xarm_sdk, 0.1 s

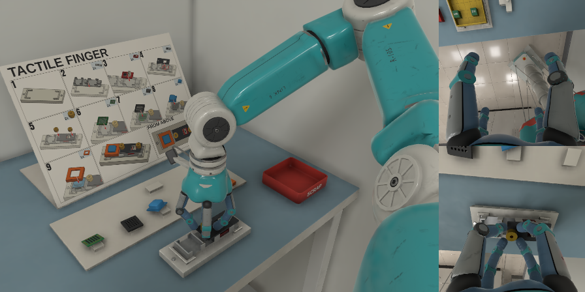R 288 -496 51, 1 0 -100, -98 -19 0, 26, tips 0 -20 123, 20 0 123, 0 20 123, -20 0 123. L 416 -50 260, 0 0 -100, 0 -100 0, 126, tips 0 73 123, 73 0 123, 0 -73 123, -73 0 123. Camera 208 36 536, 10 -85 -51, -99 -14 4
right.set_servo_cartesian([288.3, -496.3, 51.3, -179.8, -0.3, -79.2])
right.set_gripper_position(176)
right.move_thumb(0.0, -19.8, 123.0)
right.move_index(19.9, 0.0, 123.1)
right.move_middle(0.0, 19.8, 122.9)
right.move_ring(-19.9, 0.0, 123.5)
left.set_servo_cartesian([415.6, -49.5, 260.3, -179.9, 0.1, 0.0])
left.set_gripper_position(850)
left.move_thumb(0.0, 72.7, 123.1)
left.move_index(72.8, 0.0, 123.1)
left.move_middle(0.0, -72.8, 123.1)
left.move_ring(-72.8, 0.0, 123.1)

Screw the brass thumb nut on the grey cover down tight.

right.set_servo_cartesian([289.0, -495.3, 51.1, -179.8, -0.2, -53.7])
right.set_gripper_position(175)
right.move_thumb(0.0, -19.9, 123.0)
right.move_index(19.3, 0.0, 123.1)
right.move_middle(0.0, 19.9, 122.9)
right.move_ring(-20.1, 0.0, 123.4)
left.set_servo_cartesian([415.6, -49.5, 260.3, -180.0, 0.2, 0.0])
